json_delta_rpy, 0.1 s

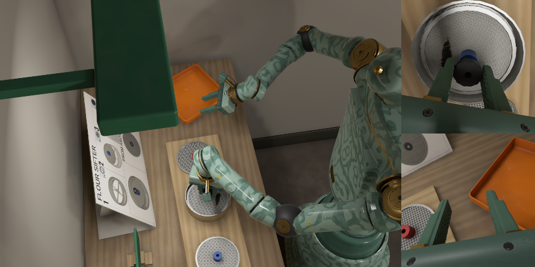R 568 -289 132, 81 -9 -58, -11 -99 1, 48. L 555 37 87, 0 0 -100, 97 -25 0, 34. Base. Camera 550 762 1540, 2 -55 -84, -100 -1 -1

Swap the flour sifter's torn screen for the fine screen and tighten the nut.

{"right": {"position": {"x": -2.5, "y": 15.1, "z": 0.0}, "rotation": {"roll": 0.0, "pitch": 0.0, "yaw": 2.0}}, "left": {"position": {"x": 0.6, "y": 0.8, "z": 14.1}, "grip": 0.23}}
